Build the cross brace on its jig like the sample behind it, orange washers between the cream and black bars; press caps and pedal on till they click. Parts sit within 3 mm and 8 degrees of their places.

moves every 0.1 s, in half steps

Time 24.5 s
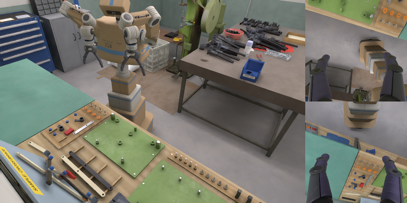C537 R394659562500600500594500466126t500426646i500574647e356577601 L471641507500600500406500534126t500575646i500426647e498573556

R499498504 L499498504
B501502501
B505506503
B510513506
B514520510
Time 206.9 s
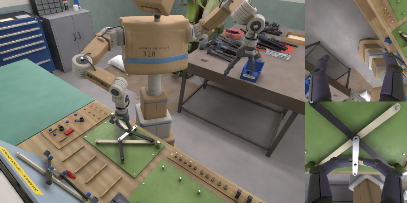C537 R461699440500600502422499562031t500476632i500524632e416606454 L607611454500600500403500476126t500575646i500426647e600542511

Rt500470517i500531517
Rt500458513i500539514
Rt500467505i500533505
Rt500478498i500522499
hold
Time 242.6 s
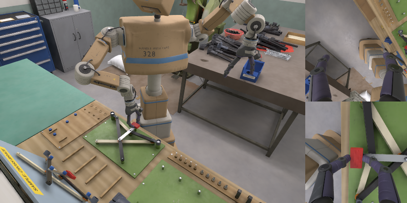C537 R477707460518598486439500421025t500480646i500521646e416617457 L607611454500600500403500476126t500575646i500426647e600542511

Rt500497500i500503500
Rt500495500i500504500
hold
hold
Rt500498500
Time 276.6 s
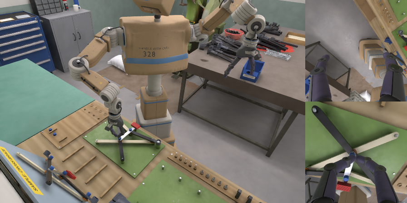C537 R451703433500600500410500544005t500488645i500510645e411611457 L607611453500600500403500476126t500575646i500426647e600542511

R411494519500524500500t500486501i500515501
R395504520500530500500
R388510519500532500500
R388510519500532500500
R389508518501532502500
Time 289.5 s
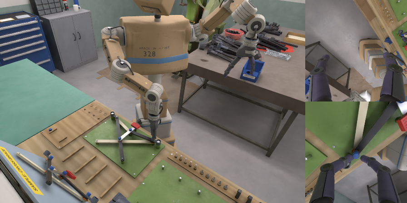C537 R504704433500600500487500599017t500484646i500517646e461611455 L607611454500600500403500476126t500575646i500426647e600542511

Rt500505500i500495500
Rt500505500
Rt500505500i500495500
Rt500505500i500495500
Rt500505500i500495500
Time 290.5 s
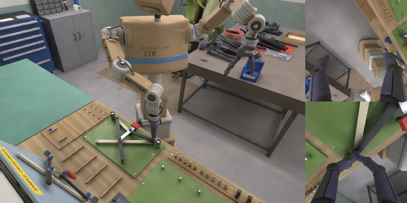C537 R504705433501600500487500599000t500494646i500509647e461612455 L607611454500600500403500476126t500575646i500426647e600542511

R496520505
R496522505
R494524506
R494526506
hold
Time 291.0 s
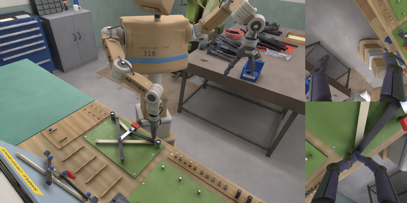C537 R504705433501600500488500599000t500495645i500510646e462612456 L607611454500600500403500476126t500575646i500426647e600542511

hold
R495490503t500505498i500490497
R488482507t500498500i500497499
R465480512500504500500t500487500i500508500
R435480516500510500500t500482501i500514501
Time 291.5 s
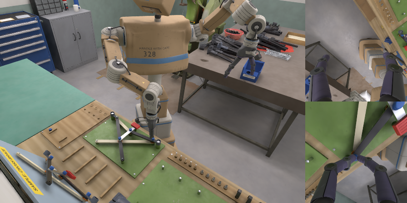C537 R499703434500600500490500599007t500488646i500512646e457611454 L608611454500600500403500476126t500575646i500426647e600542511

R410486518500512500500i500513501e405490483
R392496519500514500500t500493500e398486487
R388502519500516500500
R388502519502516499500
R388500519503516501500
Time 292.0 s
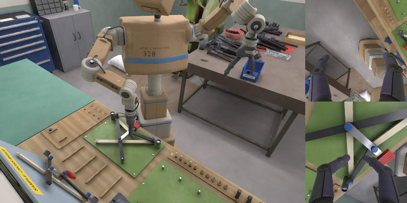C537 R470702438501600500504500600028t500477646i500522647e427609452 L607611454500600500403500476126t500575646i500426647e600542511

R390500520501516502500
R388502519501514502500
R388502519501514502500
R388502519500516500500
R390500520500516500500
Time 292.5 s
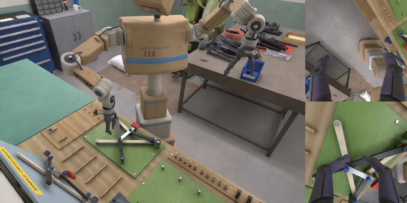C537 R440703443500600500518500598028t500477646i500522647e400607462 L607611454500600500403500476126t500575646i500426647e600542511

R390500520500516500500
R391500517501516502500
R388500519501516502500
R390500520500514500500
R389500518500516500500
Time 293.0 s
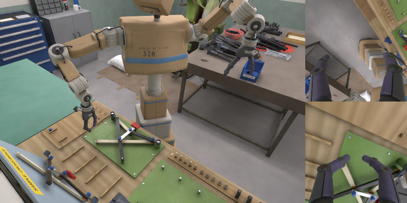C537 R410704448500600500532499595028t500477646i500522647e381604479 L607611454500600500403500476126t500575646i500426647e600542511

R389500518500516500500
R392500519501516502500
R389500518499516503500
R392500519498516501500
R392500519500516500500
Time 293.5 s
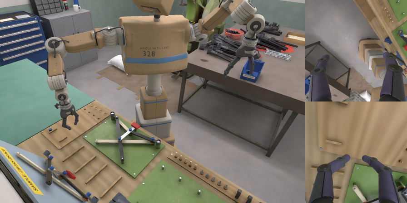C537 R380705452501600501546499589028t500477646i500522647e372601493 L607611454500600500403500476126t500575646i500426647e600542511

R390500520500516500500
R394500518498514501500
R389504518499516503500
R397510519499514503500
R412518517499512503500
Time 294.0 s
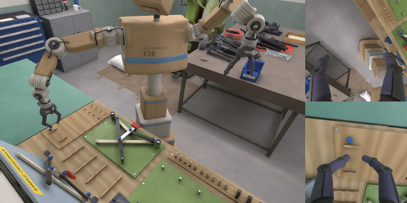C537 R351708457500600501558499582028t500477646i500522647e371602495 L607611454500600500403500476126t500575646i500426647e600542511

R430522512499510503500
R456522508498508501500
R481518507
R496510505
R502502503501500502500
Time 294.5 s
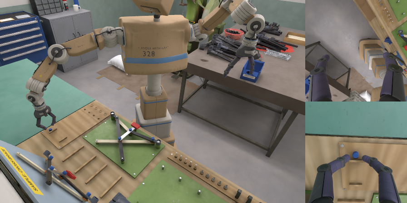C537 R343713458501600500561499579028t500477646i500522647e375608490 L607611454500600500403500476126t500575646i500426647e600542511

hold
R501496502
hold
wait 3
R504496502
R505496501
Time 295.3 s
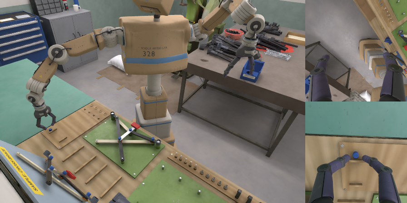C537 R343713458500600501561499579028t500477646i500522647e375608490 L607611454500600500403500476126t500575646i500426647e600542511

hold
hold
R503504501498500501500
R504512500
R504518500497500499500
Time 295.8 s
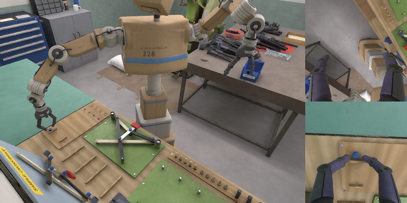C537 R343715457500600500561500579028t500477646i500522647e375609489 L607611454500600500403500476126t500575646i500426647e600542511

R503518501
R502514503
R504508502
hold
R502498503
hold
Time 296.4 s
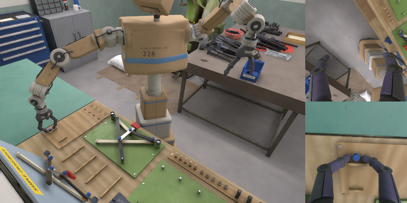C537 R343719457500600500561500579028t500477646i500522646e377612488 L607611454500600500403500476126t500575646i500426647e600542511

hold
Rt500505500i500495500
hold
Rt500505500
Rt500505500i500495500
Rt500505500i500495500
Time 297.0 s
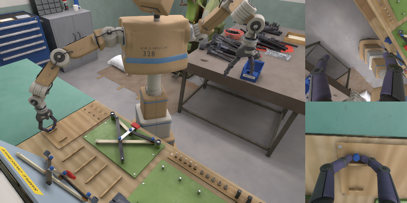C537 R343719457500600500561500579017t500484646i500517646e377613488 L607611454500600500403500476126t500575646i500426647e600542511

Rt500505500
Rt500502499i500496499
Rt500504497i500491496
R501496502
R502486503t500506498i500491497
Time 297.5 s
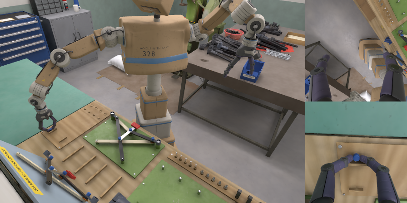C537 R343719457500600500561500579014t500485645i500515646e377613488 L607611454500600500403500476126t500575646i500426647e600542511

R508478505i500492498
R529474508
R555474513
R580476519
R597478525
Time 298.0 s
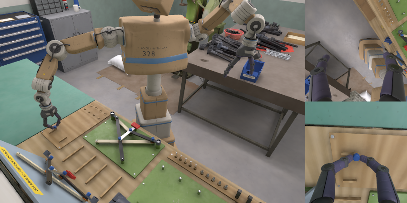C537 R353713459500600499562501579013t500485646i500515647e371603496 L607611454500600500403500476126t500575646i500426647e600542511

R606480524
R606480524
R606482524502500499500
R607482526
R607480526
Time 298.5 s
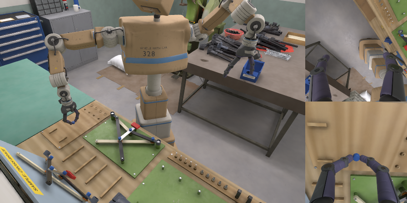C537 R381709465499600500562501579013t500485646i500515647e369599501 L607611454500600500403500476126t500575646i500426647e600542511

R604480525
R604482525
R606482524
R604482525e521520450
R604480525e531520436
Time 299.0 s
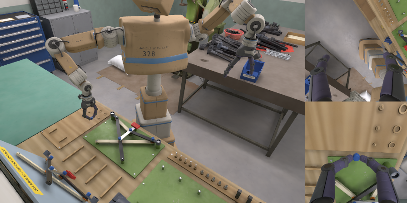C537 R409704472500600500562501579013t500485646i500515647e372602494 L607611454500600500403500476126t500575646i500426647e600542511

R603480523e541526426
R604482525e560532414
R604482525e576532406
R601484523e591526404
R585494521e592516416
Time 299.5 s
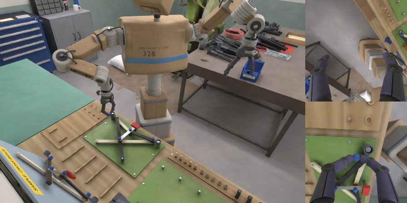C537 R437700477500600499561501579013t500485646i500515647e389610471 L607611454500600500403500476126t500575646i500426647e600542511

R562506516e578510440
R532514511e545506470
R510518505e517504490
R498512504
hold
